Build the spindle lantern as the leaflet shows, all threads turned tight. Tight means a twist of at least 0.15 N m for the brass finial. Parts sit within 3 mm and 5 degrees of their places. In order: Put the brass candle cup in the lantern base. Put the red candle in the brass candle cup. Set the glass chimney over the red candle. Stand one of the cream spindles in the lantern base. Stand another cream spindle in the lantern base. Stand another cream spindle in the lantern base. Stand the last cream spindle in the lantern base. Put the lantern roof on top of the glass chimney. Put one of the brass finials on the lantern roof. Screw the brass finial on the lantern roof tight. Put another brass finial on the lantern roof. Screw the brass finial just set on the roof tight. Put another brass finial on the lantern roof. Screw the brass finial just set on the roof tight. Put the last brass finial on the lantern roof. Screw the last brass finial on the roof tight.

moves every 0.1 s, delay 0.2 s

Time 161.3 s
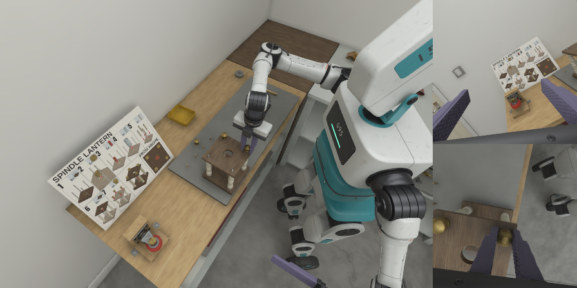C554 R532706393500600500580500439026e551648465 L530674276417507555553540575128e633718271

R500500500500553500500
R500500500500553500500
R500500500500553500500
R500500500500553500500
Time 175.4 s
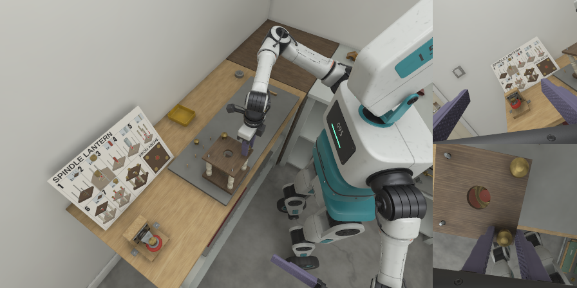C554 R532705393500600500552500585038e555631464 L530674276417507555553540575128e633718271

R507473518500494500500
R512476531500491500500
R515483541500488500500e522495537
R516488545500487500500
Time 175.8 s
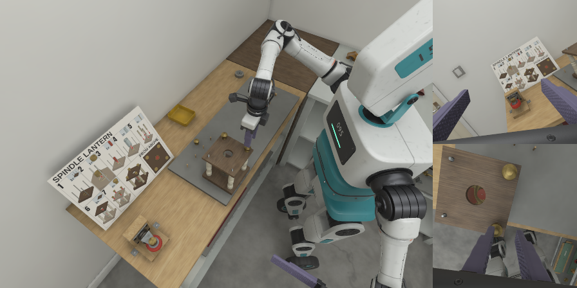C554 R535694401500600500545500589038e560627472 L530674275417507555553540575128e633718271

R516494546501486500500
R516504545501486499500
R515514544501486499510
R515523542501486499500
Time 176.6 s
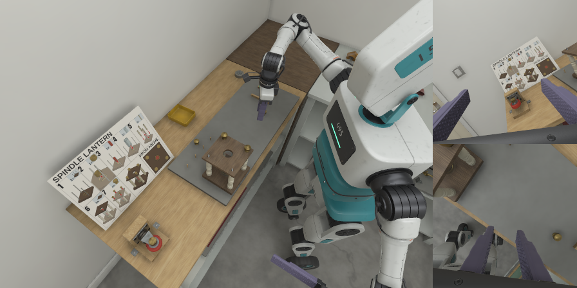C554 R550703439500600500504500600048e586641505 L530674276417507555553540575128e633718271

R515529541501486499500
R515528540501486500500
R515528540501486500500
R514529541501486500500
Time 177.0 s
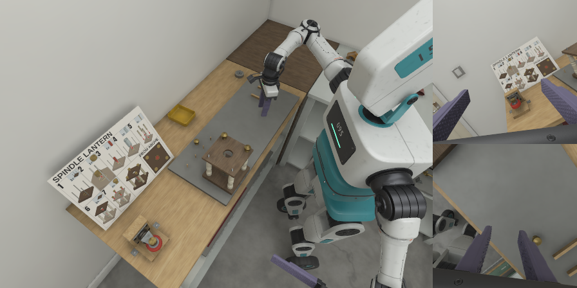C554 R556716457500600500482500598048e605652515 L530674276417507555553540575128e633718271

R514529540500486500500
R513528536500487500500
R510526529501490500500
R506521519501494500500e517507498
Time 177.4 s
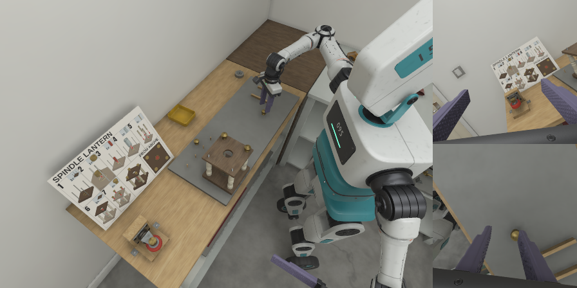C554 R563729475500600499462501592048e625659517 L530674276417507555553540575128e633718271

R503514509500497500500
R501507503
R501502501501499500500
R500500500
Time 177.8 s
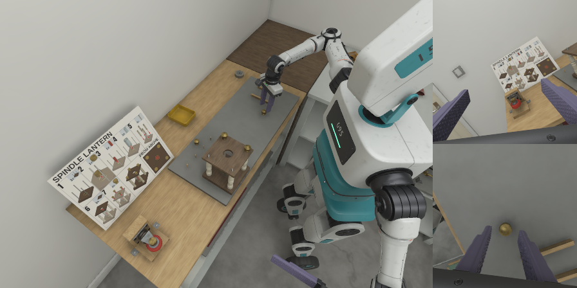C554 R565736480500600499456501590048e630661517 L530674276417507555553540575128e633718271

hold
hold
hold
R500505500
R500510500
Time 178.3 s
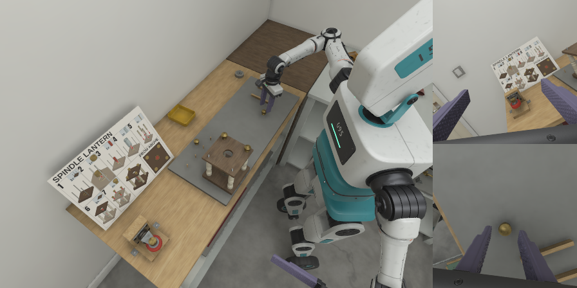C554 R565736480500600500456500590048e629661517 L530674276417507555553540575128e633718271

R500516501
R500520501499501501500
R500518500
R500512500
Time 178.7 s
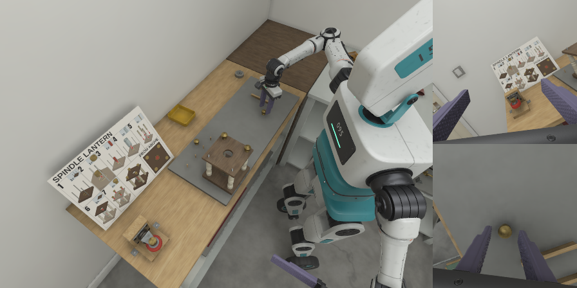C554 R565741480500600500456500590048e629660517 L530674276417507555553540575128e633718271

R500506500
R500502500
hold
hold
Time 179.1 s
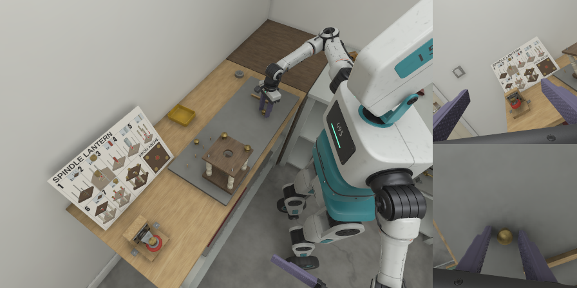C554 R565746480500600500456500590048e628660517 L530674276417507555553540575128e633718271

hold
hold
hold
R499499500
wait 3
R500500500500500500466
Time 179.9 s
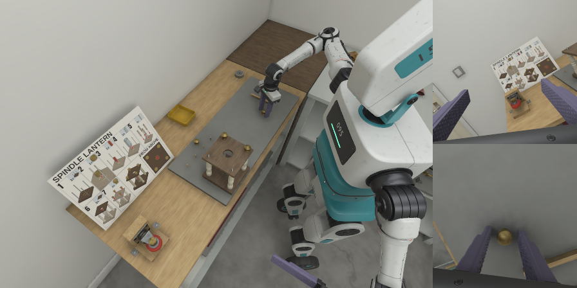C554 R564746480500600499456500590048e628660517 L530674276417507555553540575128e633718271

hold
hold
hold
hold
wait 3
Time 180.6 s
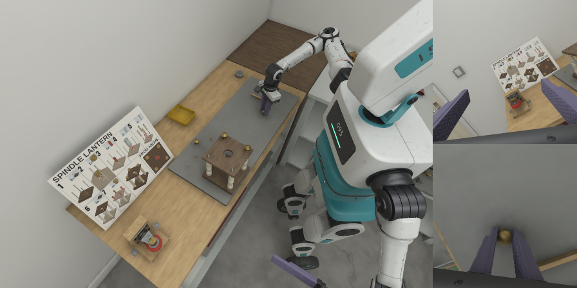C554 R564746480500600499456500590026e628660517 L530674276417507555553540575128e633718271

R500496500
R500487499
R497476495500497500500
R492468489500493500500
R485466481501489499500
R479468472501485499500
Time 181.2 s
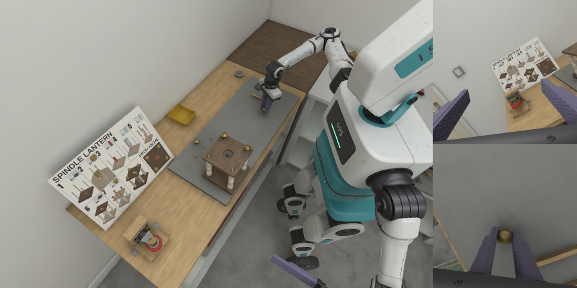C554 R563738479499600499454500589026e627660517 L530674276417507555553540575128e633718271

R475471467500482500500
R475473466499481500500
R475473466499481500500e455480488
R474472466500482500500
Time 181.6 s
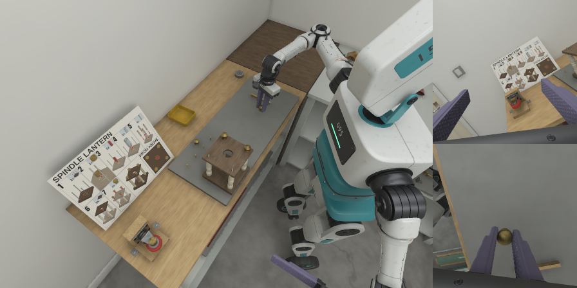C554 R554725466500600500434500575026e608655515 L530674276417507555553540575128e633718271

R474472467500482500500
R475473467499481500500
R475472466499481501500
R475472466500481501500
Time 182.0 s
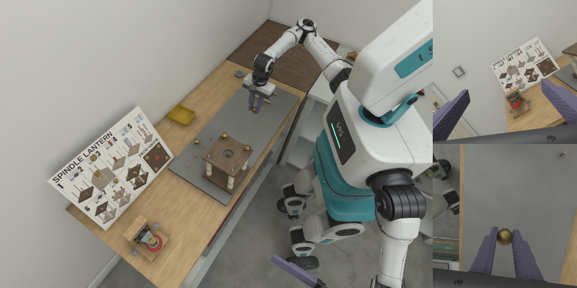C554 R542712451501600500415501553026e588645508 L530674276417507555553540575128e633718271

R475473466500481501500
R475473466500482500500
R475473467500482500500
R474472466499481501500e476482467
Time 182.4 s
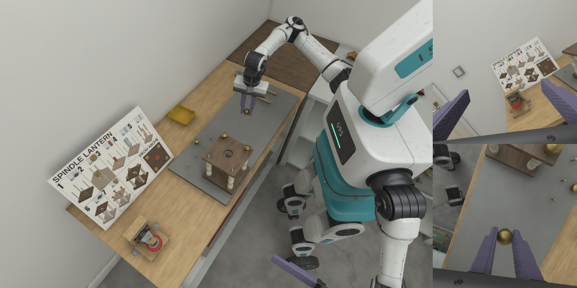C554 R531700436500600500403500526026e573638495 L530674276417507555552540575128e633718271

R474473466499481501500
R475474466500481501500
R474481466500481501500
R473490464500482501500
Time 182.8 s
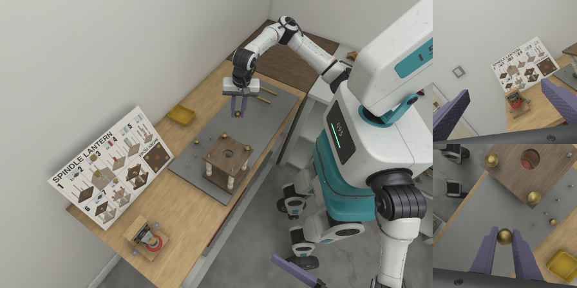C554 R520688422500600500400500497026e562631479 L530674276417507555552540575128e633718271

R472499462500482500500
R470506461500481501500
R470511461500481501500
R470512462500482501500
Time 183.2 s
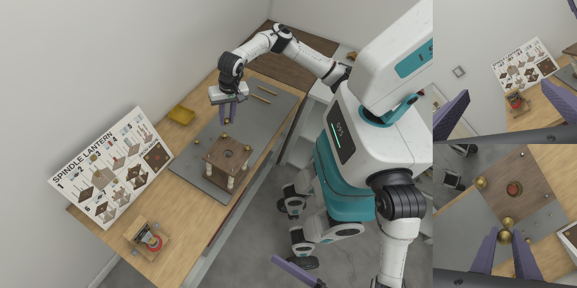C554 R507684405501600500405501469026e553631459 L530674276417507555552540575128e633718271

R474515466500484502500
R480520474499488502500
R486522485499492501500
R493520495
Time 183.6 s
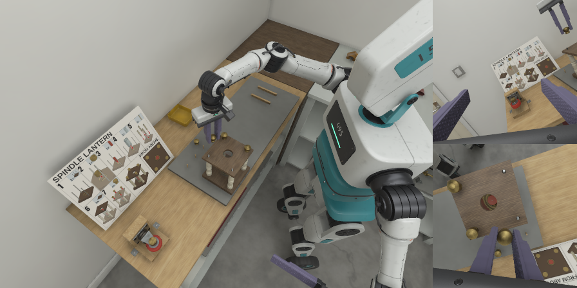C554 R496690389501600500416501445026e549636439 L530674275417507555553540575128e633718271

R498513499
R500505500500500501500
hold
hold
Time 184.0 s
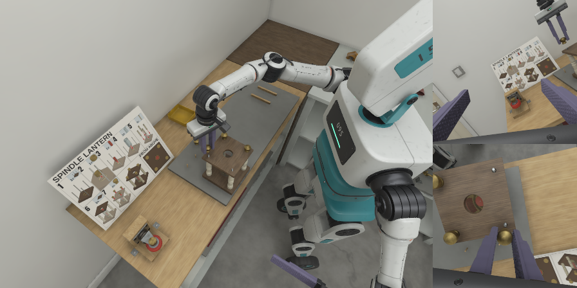C554 R493698387500600500419500441026e548640437 L530674276417507555553540575128e633718271

R501501499
R502504497
R503506497
R502507497
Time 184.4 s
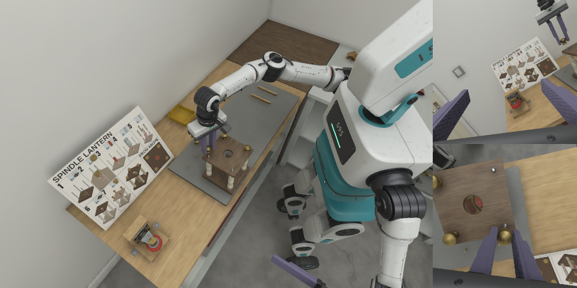C554 R493698386500600500419500441026e548640437 L530674276417507555553540575128e633718271

R501507498
R501507499
R500507500
R500507500
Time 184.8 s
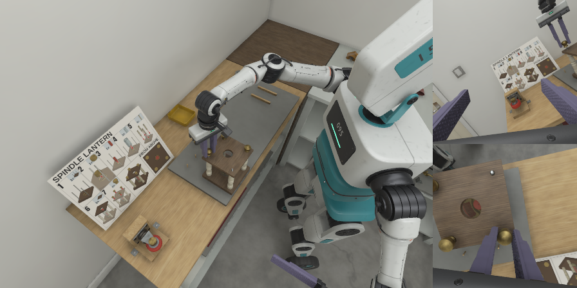C554 R494702385500600500419500441026e548641438 L530674276417507555553540575128e633718271

R500506500
R500504500
hold
R500501500
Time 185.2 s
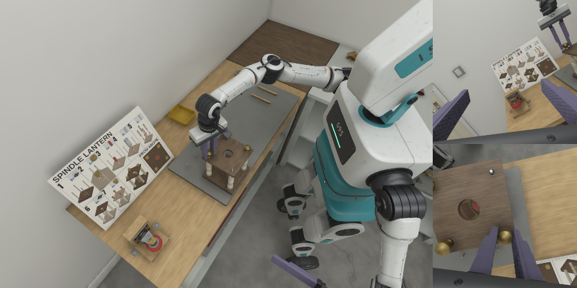C554 R494704385500600500419500441026e548642438 L530674276417507555553540575128e633718271

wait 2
R500501500500521500500
R500501500500543500500
R500501500500550500500
R500501500500549500500
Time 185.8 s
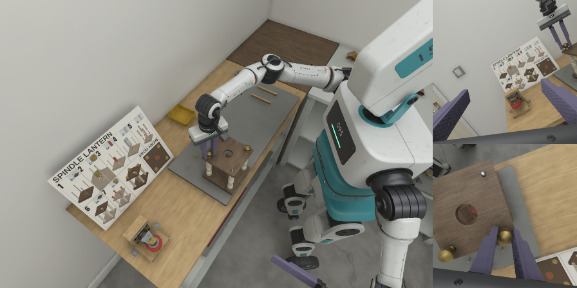C554 R494704385500600500405500470026e548642438 L530674276417507555553540575128e633718271

R500501500500549500500e501494499
R500501500500550500500
R501501500500550500500
R501501500500550499500
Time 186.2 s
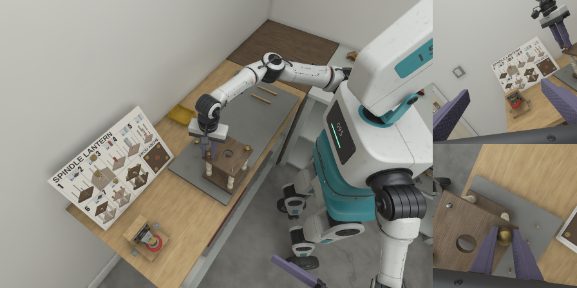C554 R494704385500600500410500544026e548640438 L530674276417507555553540575128e633718271

R501501500500550499500
R501501500500550500500
R501501500500549500500
R501501500500549499500
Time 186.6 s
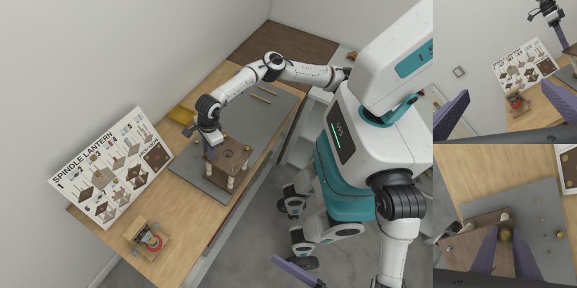C554 R494704385500600500465500594026e548639438 L530674276417507555553540575128e633718271

R501501500500550499500
R501501499500550500500
R501501499500550500500
R501501499500550499500
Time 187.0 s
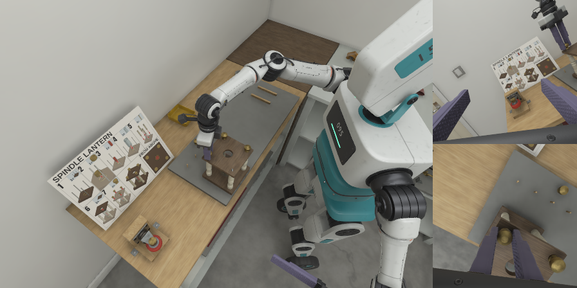C554 R494704386500600500540500592026e549638437 L530674276417507555553540575128e633718271

R501501499500550499500
R501501499500549500500
R501501499500549500500
R501501499500550500500
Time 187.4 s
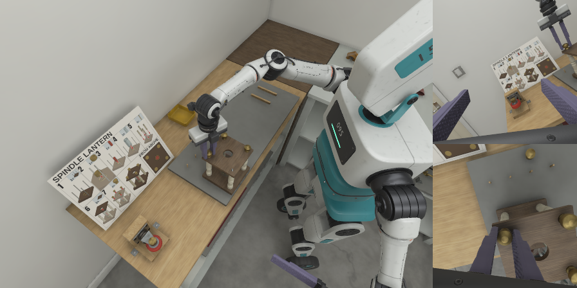C554 R494704386500600500592500539026e549637437 L530674276417507555553540575128e633718271

R501501499500550500500e502494498
R500502499500546500512
R500502499500529500500
hold
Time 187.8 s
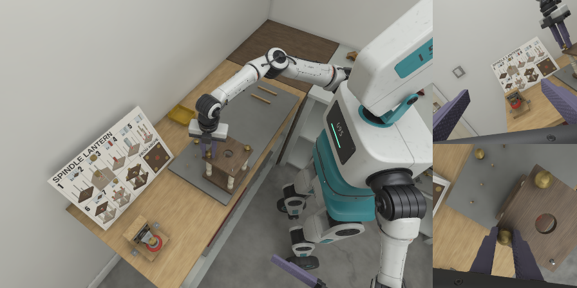C554 R494704386500600500594500467026e550635436 L530674276417507555553540575128e633718271

hold
R500501499
hold
R500499500500496500500
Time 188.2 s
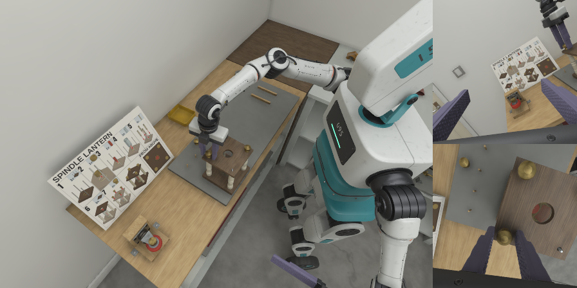C554 R494705385500600500591500458038e550635436 L530674276417507555553540575128e633718271

R500500500500478500500
R500500500500458500500
R500500500500449500500
R499500500500447500500
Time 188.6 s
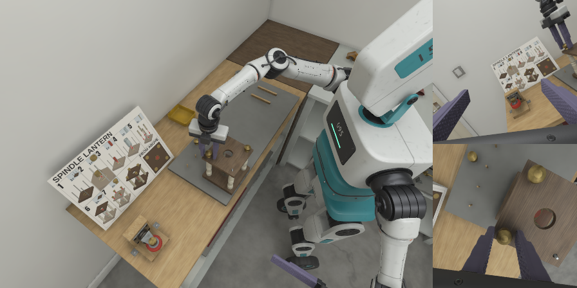C554 R494705385500600500600500491038e549635436 L530674276417507555553540575128e633718271

R499500500500447500500
R500500500500448500500
R500500501500448500500
R500500500500447500500
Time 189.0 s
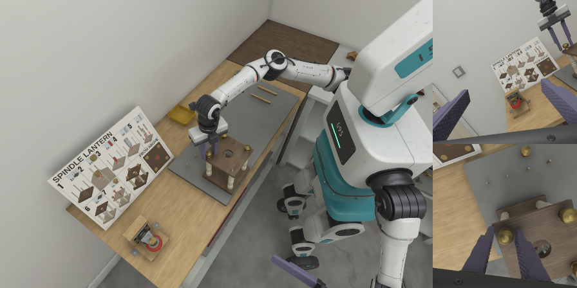C554 R494705385500600500576500565038e549638437 L530674276417507555553540575128e633718271

R500500500500447500500
R500500500500447500500
R500500500500448500500
R500500500500448500500
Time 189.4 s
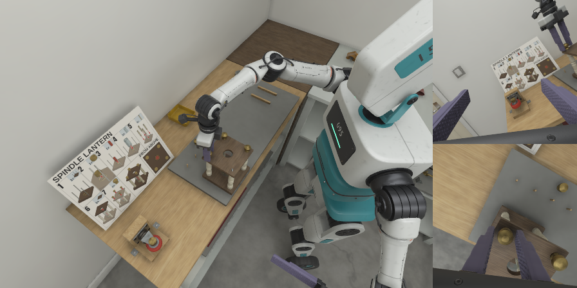C554 R494705385500600500505500600038e548639437 L530674276417507555553540575128e633718271

R500500500500447500500
R500500500499447500500
R500500500500448500500
R500500500500448500500e500499499
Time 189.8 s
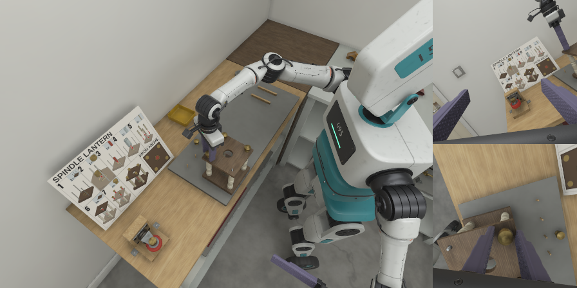C554 R494705385500600500431500573038e548641438 L530674276417507555553540575128e633718271

R500500499500447500500
R500500500500447500500
R500501501500447500500
R500500500500448500500
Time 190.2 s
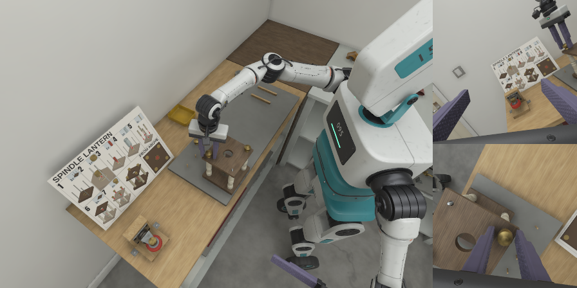C554 R494705385500600500400500501038e548641438 L530674276417507555553540575128e633718271

R500500500500448500500
R500500500500447500500
R500500500500447500500
R500500500500448500500
